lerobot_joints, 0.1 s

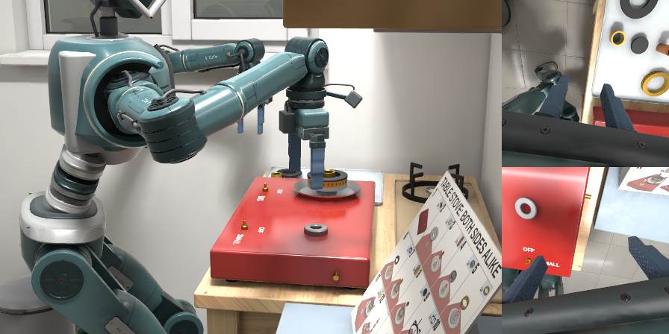R joints 108 89 -89 120 -80 106 -148, 329 -402 236, 0 0 -100, 0 -100 0, 110. L joints 75 65 -68 113 -92 101 -74, 410 298 166, -1 0 -100, 86 -52 -1, 43. Torso joints 326. Base. Camera -94 -1648 602, 24 93 -26, 97 -25 -1
{"right_j1.pos": 107.6, "right_j2.pos": 88.9, "right_j3.pos": -89.1, "right_j4.pos": 119.7, "right_j5.pos": -80.2, "right_j6.pos": 105.8, "right_j7.pos": -147.8, "right_grip.pos": 100, "left_j1.pos": 75.0, "left_j2.pos": 64.6, "left_j3.pos": -67.5, "left_j4.pos": 113.5, "left_j5.pos": -92.4, "left_j6.pos": 101.0, "left_j7.pos": -73.8, "left_grip.pos": 39, "t1.pos": 326.3, "forward.pos": 0.0, "left.pos": 0.0, "turn_left.pos": 0.0}

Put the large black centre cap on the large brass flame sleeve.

{"right_j1.pos": 107.6, "right_j2.pos": 88.8, "right_j3.pos": -89.1, "right_j4.pos": 119.6, "right_j5.pos": -80.2, "right_j6.pos": 105.8, "right_j7.pos": -147.8, "right_grip.pos": 100, "left_j1.pos": 74.6, "left_j2.pos": 63.4, "left_j3.pos": -68.0, "left_j4.pos": 111.6, "left_j5.pos": -93.4, "left_j6.pos": 100.5, "left_j7.pos": -77.1, "left_grip.pos": 39, "t1.pos": 326.2, "forward.pos": 0.0, "left.pos": 0.0, "turn_left.pos": 0.0}
